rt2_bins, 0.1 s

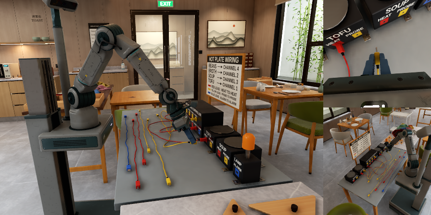R 604 -237 70, 47 -13 -87, -26 -97 1, 12. Base. Camera 434 -1094 441, 4 97 -24, 100 -5 -3

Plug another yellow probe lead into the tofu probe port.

0 131 134 124 127 128 143 255 128 128 128
